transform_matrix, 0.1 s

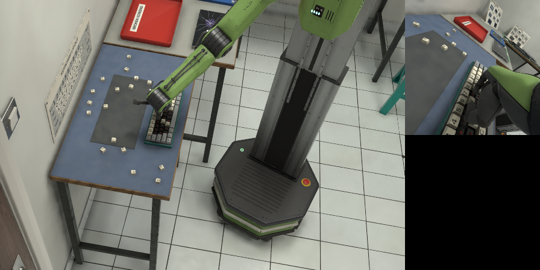R 374 -426 28, 0 2 -100, -94 -34 -1, 9, tips 18 29 107, 18 64 108, 7 43 71, -10 40 63. Base. Camera 1455 197 1517, -57 -23 -79, -49 87 10
matrix: 0.335 -0.942 -0.002 0.374 -0.942 -0.335 0.024 -0.426 -0.024 -0.006 -1.000 0.028; gripper: 0.009; thumb: 0.018 0.029 0.107; index: 0.018 0.064 0.108; middle: 0.007 0.043 0.071; ring: -0.010 0.040 0.063
base: 0.000 0.000 0.000

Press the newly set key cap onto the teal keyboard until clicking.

matrix: 0.337 -0.942 -0.001 0.378 -0.941 -0.337 0.025 -0.424 -0.024 -0.007 -1.000 0.032; gripper: 0.010; thumb: 0.018 0.030 0.107; index: 0.018 0.065 0.108; middle: 0.007 0.044 0.074; ring: -0.010 0.040 0.066
base: 0.000 0.000 -0.001
